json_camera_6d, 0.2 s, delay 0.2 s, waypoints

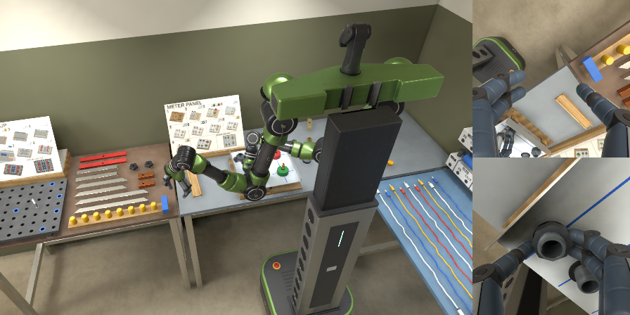R 65 115 1855, 2 73 68, 39 -64 67, 40, tips 0 -29 145, 12 29 147, -12 27 146. L -254 143 1561, 2 73 68, -87 -32 37, 64, tips 0 41 145, 12 -40 146, -12 -40 146. Base. Camera 1423, -2 -73 -68
{"right": {"position": [0.065, 0.115, 1.855], "rotation": [-0.920, -0.251, 0.300, 0.391, -0.636, 0.665], "gripper": 0.040, "thumb": [0.000, -0.029, 0.145], "index": [0.012, 0.029, 0.147], "middle": [-0.012, 0.027, 0.146]}, "left": {"position": [-0.254, 0.143, 1.561], "rotation": [-0.494, 0.596, -0.633, -0.869, -0.323, 0.374], "gripper": 0.064, "thumb": [0.000, 0.041, 0.145], "index": [0.012, -0.040, 0.146], "middle": [-0.012, -0.040, 0.146]}, "base": [0.000, 0.000, 0.000]}

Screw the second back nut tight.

{"right": {"position": [0.064, 0.114, 1.855], "rotation": [-0.748, -0.445, 0.493, 0.664, -0.524, 0.534], "gripper": 0.026, "thumb": [0.000, -0.016, 0.142], "index": [0.012, 0.018, 0.144], "middle": [-0.012, 0.020, 0.144]}, "left": {"position": [-0.254, 0.142, 1.561], "rotation": [-0.494, 0.596, -0.633, -0.869, -0.323, 0.374], "gripper": 0.064, "thumb": [0.000, 0.041, 0.145], "index": [0.012, -0.040, 0.147], "middle": [-0.012, -0.040, 0.146]}, "base": [0.000, 0.000, 0.000]}
